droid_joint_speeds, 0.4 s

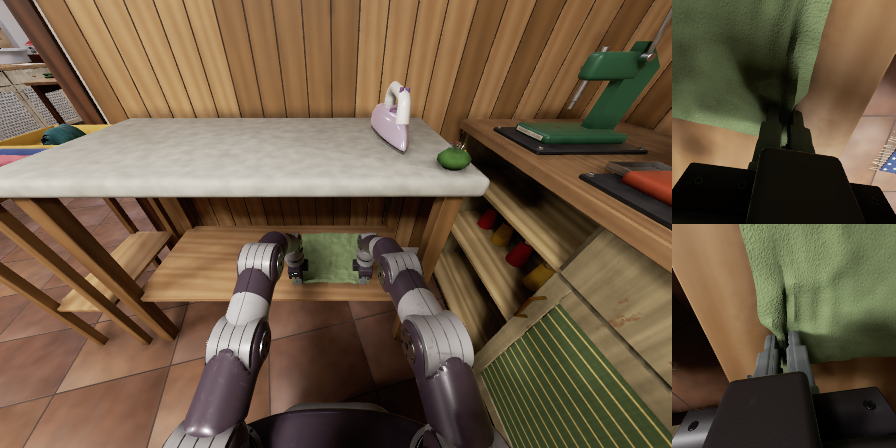R joints -8 64 17 43 1 52 -83, 615 -107 333, 4 2 -100, 100 2 4, 12. L joints -3 79 -18 70 1 46 -86, 614 153 333, 4 -1 -100, -100 -2 -4, 12. Torso joints 209. Base. Camera 39 -1 1099, 78 0 -63, 0 -100 0

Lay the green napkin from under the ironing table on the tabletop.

[0.00, -0.03, 0.03, 0.02, -0.01, -0.07, 0.01, 0.94, -0.01, -0.03, 0.01, 0.05, -0.01, -0.10, 0.00, 0.94, 0.000, 0.000, 0.000, 0.000]
